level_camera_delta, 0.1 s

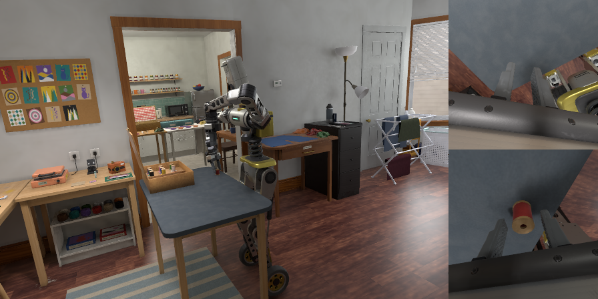R -96 579 1957, 18 97 -14, 62 0 79, 52. L -84 295 1544, 0 100 0, 36 0 93, 26. Base. Camera 1416, -2 21 98, 100 7 0

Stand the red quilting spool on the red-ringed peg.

R500499500500500500488 L500500500 B500500500
